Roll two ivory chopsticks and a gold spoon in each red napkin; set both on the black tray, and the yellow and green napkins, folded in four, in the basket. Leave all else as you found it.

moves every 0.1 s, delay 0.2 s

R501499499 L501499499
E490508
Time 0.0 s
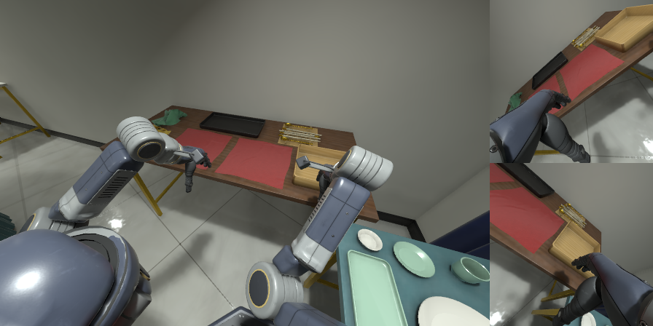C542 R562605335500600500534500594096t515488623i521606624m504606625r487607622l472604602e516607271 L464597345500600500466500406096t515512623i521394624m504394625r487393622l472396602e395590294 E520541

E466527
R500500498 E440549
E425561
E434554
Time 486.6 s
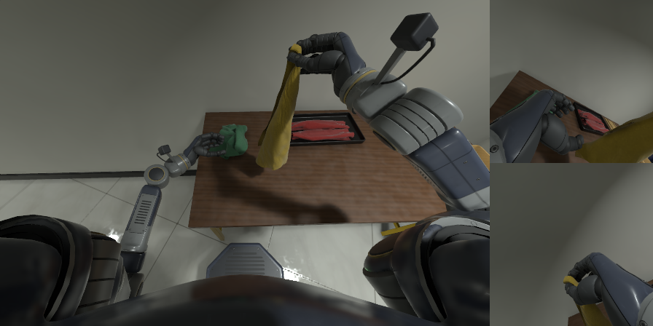C558 R526543343420526554546471584000t516544622i521556625m504555624r487552622l473554609e619580276 L480619347597517517517500401050t515484624i521420625m504419625r487419621l472417609e423629237 E500557

R500500499500509500500 L511496503500497500500e499500505
R500499499500509500500 L510496502500497500500t500499500l500501500
R500499500500508500500 L510497501500497500500m500501500
R500499500500507500500 L508497501m499500500r500501500
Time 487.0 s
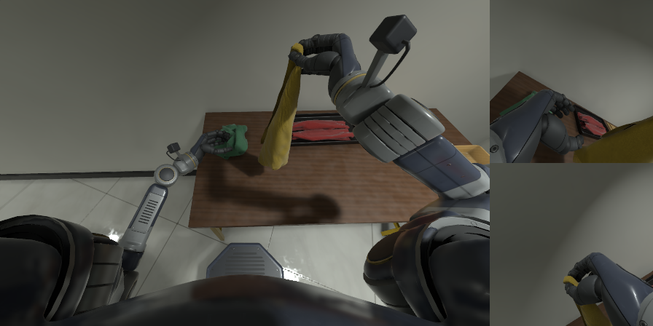C558 R527543344428526565558471576000t516544622i521556625m504555624r487552622l473554609e615577284 L486618349596517521522500402049t515485624i521421625m504421625r487421621l472418609e420628239 E500557

R501500499500506500500m500499500 L506497501500498500500i500501500m500501500
R500499499500504500500 L505498501
R500499499500503500500 L504498500
Ri500494499 L503499500500499500500
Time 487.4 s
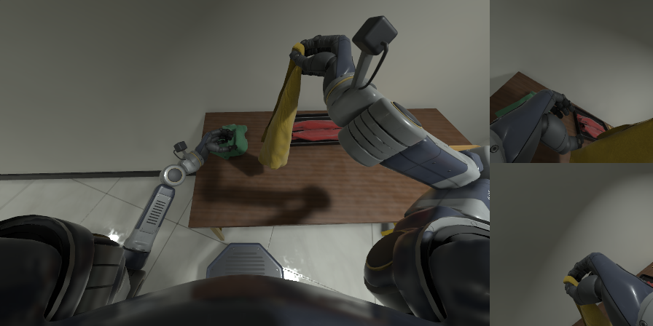C558 R528543344436525572566471569000t516544622i521556625m504555624r487552622l473554609e611573291 L489617350595517525525500403048t515484624i521422625m504421625r487421621l472419609e424629240 E500557

hold
Rm500498499
Rt501507498i499494498r500499500
Rl500499500
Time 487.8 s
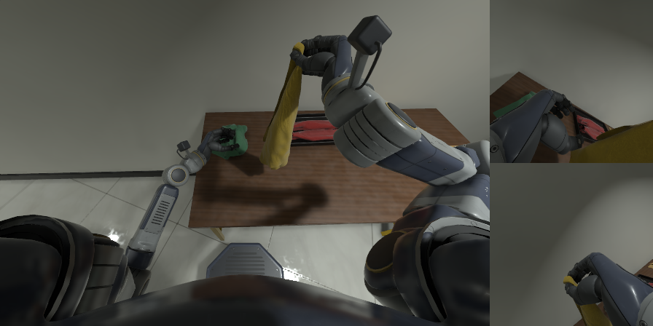C558 R528543345438525574568471567000t515544622i521555625m504555624r487552622l473554609e610572293 L491616351595517526526500404047t515484624i521422625m504422625r487422621l472419609e426630240 E500557

hold
hold
Rm500498499r500499500
hold
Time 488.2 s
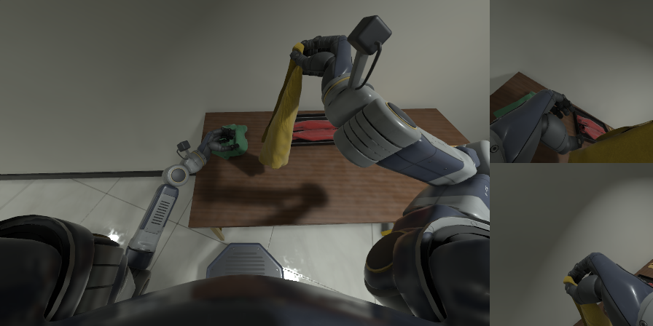C558 R528543345438525574568471567000t515545623i521556625m504555624r487551622l473553609e610572293 L491616351595517526526500404047t515484624i521422625m504422625r487422621l472419609e426630240 E500557

hold
Ri500493497
hold
hold
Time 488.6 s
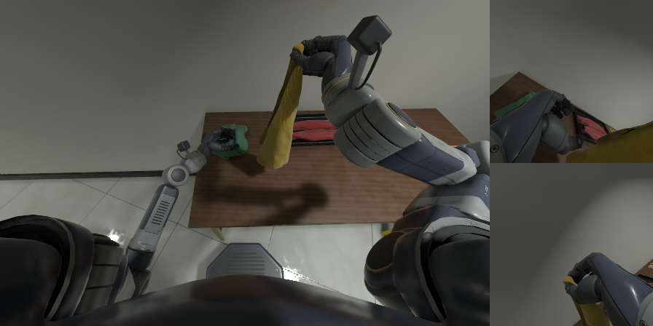C558 R528543345438525574568471567000t515545623i521556625m504555624r487550622l473553609e610572293 L491617351595517526526500404047t515484624i521422625m504422625r487422621l472419609e426630240 E500557

Ri499493498
hold
hold
Rt501507497l500499500
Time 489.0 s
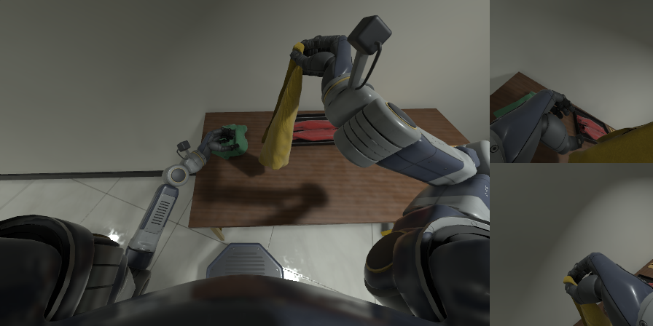C558 R528543345438525574568471567000t515545623i521555625m504555624r487550622l473553609e610572293 L491617351595517526526500404047t515484624i521422625m504422625r487422621l472419609e426630240 E500557

hold
hold
hold
hold
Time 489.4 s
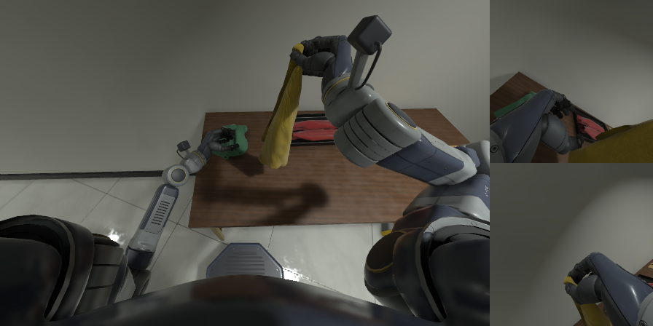C558 R528543345438525574568471567000t515544623i521555625m504554624r487550622l473552609e610572293 L491617351595517526526500404047t515484624i521422625m504422625r487422621l472419609e426630240 E500557

hold
hold
hold
hold
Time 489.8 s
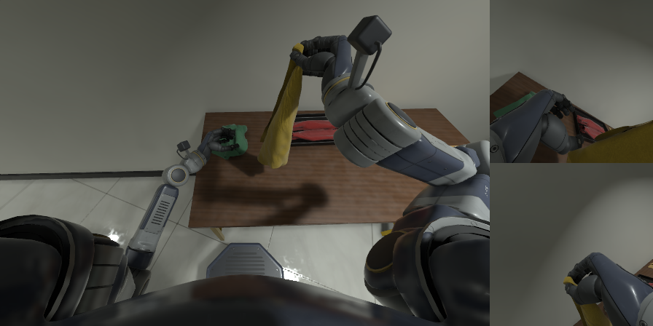C558 R528543345438525574568471567000t515544623i521555625m504554624r487550622l473552609e610572293 L491617351595517526526500404047t515484624i521422625m504422625r487422621l472419609e426630240 E500557

hold
hold
hold
L502499499
L506499499
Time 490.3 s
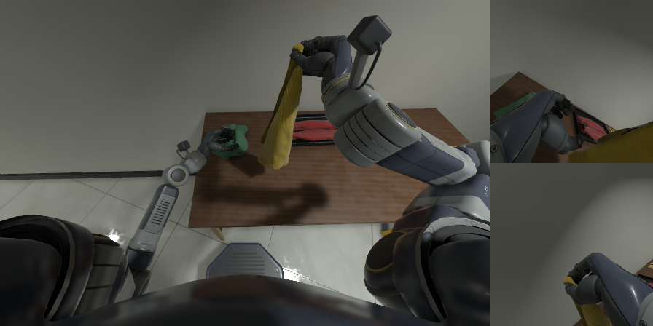C558 R528543345438525574568471567000t515544623i521555625m504554624r487550622l473552609e610572293 L491617351595517526526500404047t515484624i521422625m504422625r487422621l472419609e426630240 E500557

L510499500
L514499501
L517499502
L519499503
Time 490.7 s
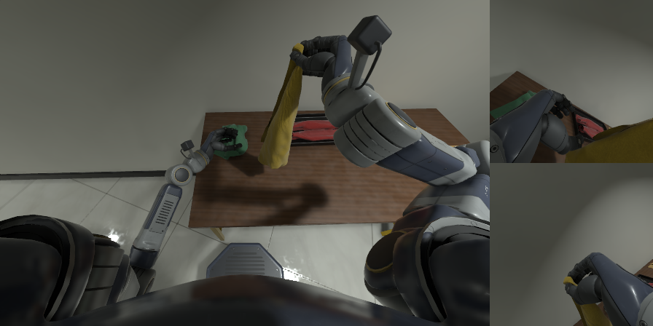C558 R528543345438526574568471567000t515544623i521555625m504554624r487550622l473552609e610572293 L494616351595517526526500404047t515484624i521422625m504422625r487422621l472419609e429631240 E500557

L519498502e520504506
L519499501
L516499501
L514500500
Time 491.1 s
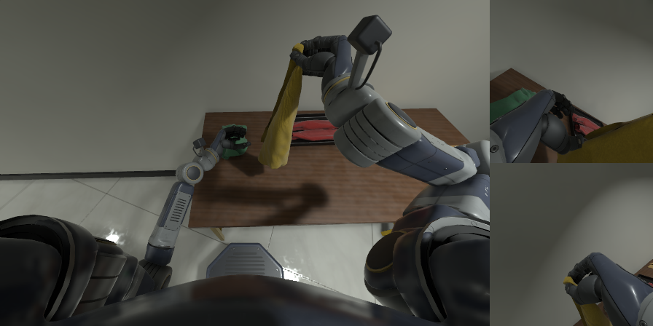C558 R528543345438525574568471567000t515544623i521555625m504554624r487550622l473552609e610572293 L502616352595518526526500403047t515484624i521422625m504422625r487422621l472419609e438633242 E500557

L512499500
L510499499
L509499499
L508499499
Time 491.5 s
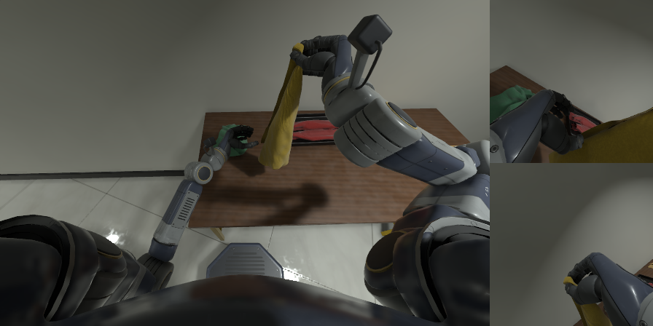C558 R528543345438525574568471567000t515544623i521555625m504554624r487550622l473552609e610572293 L508616353595518526526500404047t515484624i521422625m504422625r487422621l472419609e438633245 E500557

L507499499
L507500499
L507500499
L508500499
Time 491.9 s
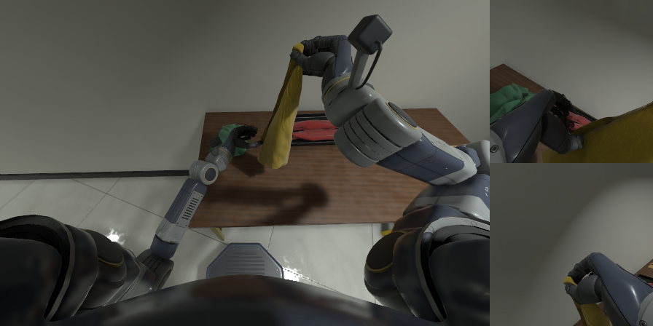C558 R528543345438525574568471567000t515544623i521555625m504554624r487550622l473552609e610572293 L512616353595518526526500404047t515484624i521422625m504422625r487422621l472419609e438633248 E500557

L508500500
L508499501
L507499501
L506500501
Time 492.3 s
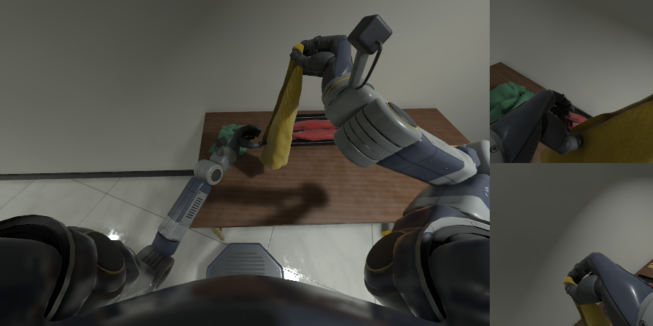C558 R528543345438525574568471567000t515544623i521555625m504554624r487550622l473552609e610572293 L516616354595517526526500404047t515484624i521422625m504422625r487422621l472419609e437633250 E500557

L504500500
L503499500
hold
hold
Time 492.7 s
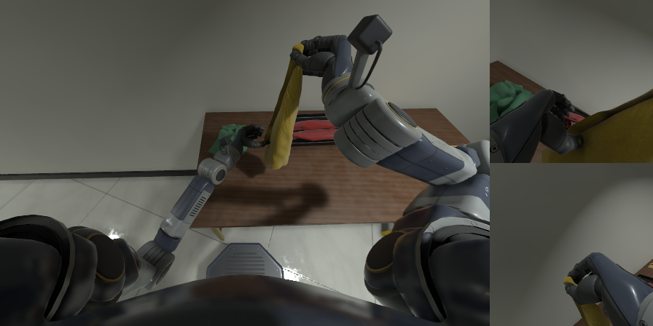C558 R528543345438525574568471567000t515544623i521555625m504554624r487550622l473552609e610572293 L519616354595517526526500404047t515484624i521422625m504422625r487422621l472419609e437633253 E500557

hold
hold
hold
hold
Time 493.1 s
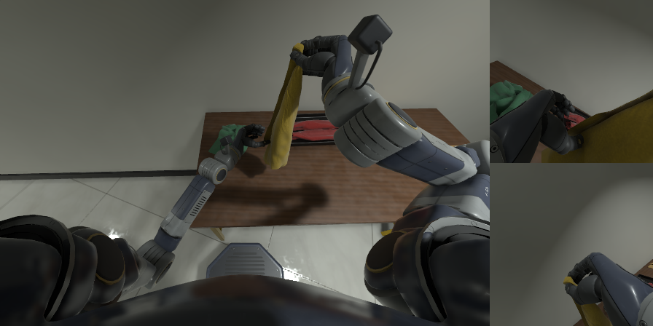C558 R528543345438525574568471567000t515544623i521555625m504554624r487550622l473552609e610572293 L519616355595518526526500404047t515484624i521422625m504422625r487422621l472419609e437632253 E500557

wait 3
L500499498t500497500i500503500m500503500r500503500l500503500
L501499497t500496500i500502500m500501500r500506500l500506500
L502500497t500497500i500502500m500503500r500503500l500502500
L502500498m500501500r500505500l500505500
L501500498t500494499i500504500m500502500
L501499498t500496500i500504500m500505500r500505500
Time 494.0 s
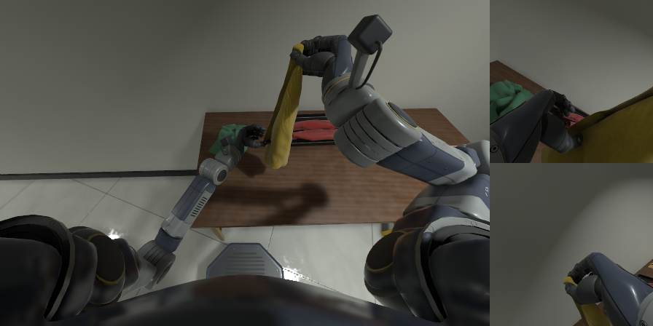C558 R528543345438525574568471567000t515544623i521555625m504554624r487550622l473552609e610572293 L520616354595517526526500404042t515481624i521424625m504424625r487426622l472423609e438633253 E500557

L502499498t500496500i500504500r500504500l500504500
L502499497t500497500i500504500m500505500r500505500l500505500
L501500497t499497500i500504500m500505500r500504500l500505500
L502500498t499497500i500504500m500505500r500505500l500505500
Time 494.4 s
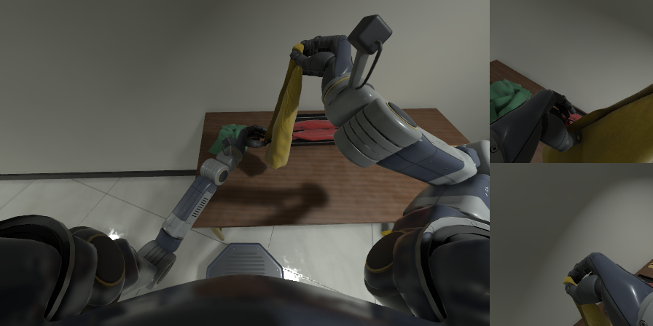C558 R528543345438525574568471567000t515544623i521555625m504554624r487550622l473552609e610572293 L521616354595517526526500404033t516477624i521429625m504429625r487431622l472428609e438633253 E500557

L502499498t500497500i500504500m500505500r500504500l500505500
L501499498t500493500i500504500m500505500r500505500l500506500
L501500498t500496500i500504500m500505500
L501500498t500496500i500504500m500505500
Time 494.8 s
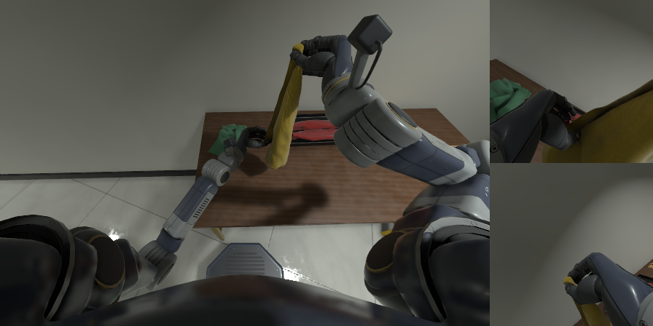C558 R528543345438525574568471567000t515544623i521555625m504554624r487550622l473552609e610572293 L522616353595518526526500404024t515473624i521434625m504435625r487437622l472435610e439633253 E500557

L501499498t500496500i500505500
L500499498t500499500i500501500m500501500r500503500l500503500
Lt500495498i500503499m500502499r500505500l500504500
Lt500496500i500505500m500504500r500504500
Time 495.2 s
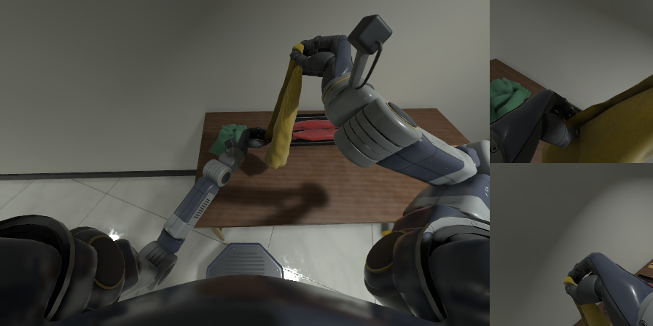C558 R528543345438525574568471567000t515544623i521555625m504554624r487550622l473552609e610572293 L522616353595517526527500404012t515467624i521439625m504441625r487441622l472439610e439633252 E500557

Li500504500m500505500r500505500l501506500
Li500504500m500504500r500505500l501506500
Lt500497500i500505500m500505500r500505500l500506500
Lt500496500m500505500r500505500l500505499
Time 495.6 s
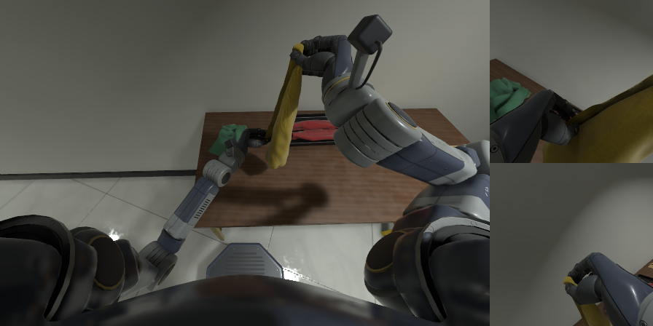C558 R528543345438525574568471567000t515544623i521555625m504554624r487550622l473552609e610572293 L522616353595517526526500404004t515463624i521444625m504445625r487446622l472444610e439633252 E500557

Lt500496500i500505500m500505500
Lt500495500i500505499m500504500
Lt500494500i500506499
Li500503499m500502499
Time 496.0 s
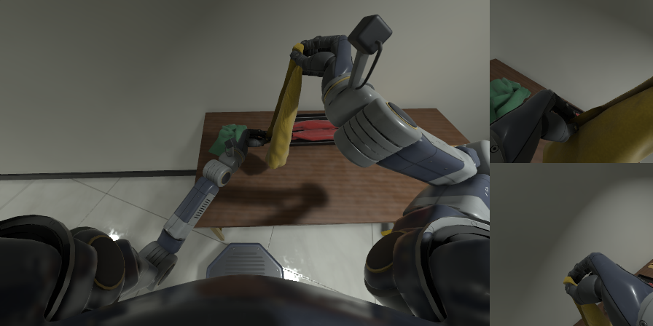C558 R528543345438525574568471567000t515544623i521555625m504554624r487550622l473552609e610572293 L522616353595517526526500404000t515461625i521447626m504450626r487452622l472451609e439633252 E500557

Lt501490497i499506498m500504498
Lt501485494i499509497m500506497
Lt502482493i499510496
hold
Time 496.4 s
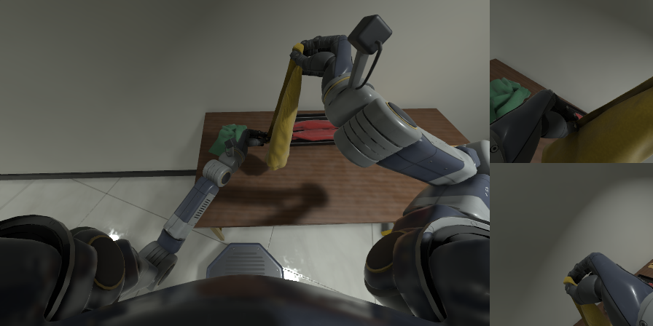C558 R528543345438525574568471567000t515544623i521555625m504554624r487550622l473552609e610572293 L522616353595517526526500404000t515461626i521449626m504451626r487453622l472451609e439633252 E500557

Lt502483494
hold
hold
hold
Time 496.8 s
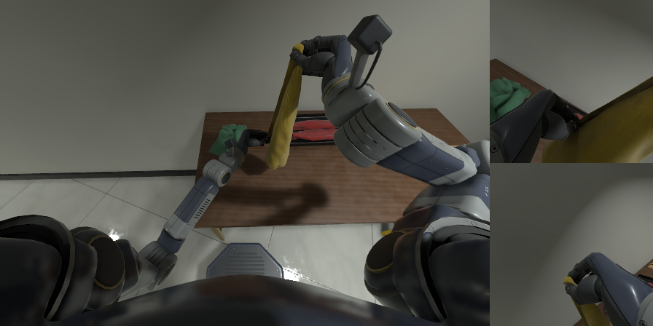C558 R528543345438525574568471567000t515544623i521555625m504554624r487550622l473552609e610572293 L522616353595517526526500404000t515460625i522449626m503452626r487453622l472451609e439633252 E500557

hold
hold
hold
hold
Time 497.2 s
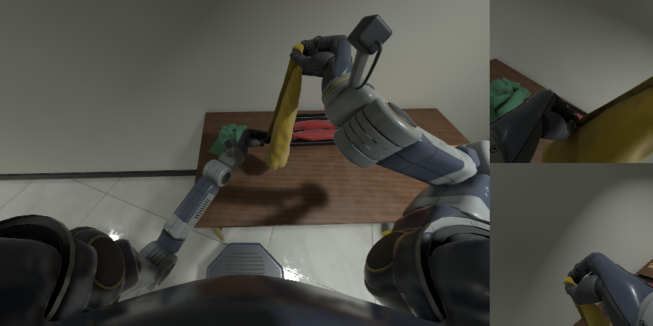C558 R528543345438525574568471567000t515544623i521555625m504554624r487550622l473552609e610572293 L522616353595517526526500404000t515460625i522449626m503452626r487453622l472451609e439633252 E500557

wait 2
R500500499 L499499499
R502500499e504499495 L498499499500501501500
R503499498500499500500 L497498498
R504499498 L497497498500500501500
R505500498499498500500 L496497498500500502500
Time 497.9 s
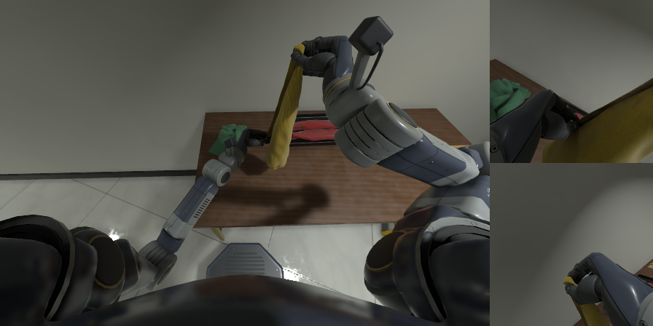C558 R529543345438526574568471567000t515544623i521555625m504554624r487550622l473552609e611572292 L522616353595518525526500403000t514460625i522449626m503452626r487453622l472451609e439633253 E500557

R506500499 L496497498499501503500
R507500499499498500500 L495497499499501503500
R508501499499497501500 L495496498499501503500
R509501499499496501500 L495496498499501504500
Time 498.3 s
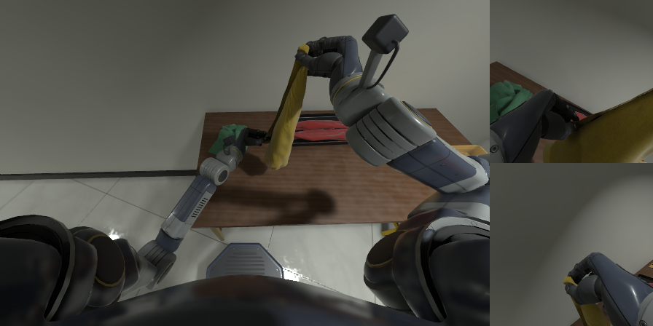C558 R531543345436526572566472569000t515544623i521555625m504554624r487550622l473552609e614574287 L521615352594522524525500403000t514460625i522449626m503452626r487453622l472451609e438633253 E500557

R511501499499496500500 L494495498499501505500
R511501499499497500500e511508477 L494494498499501505500
R512502499499496501500 L493493497499502505500
R512503500498496501500 L493493497499502505500
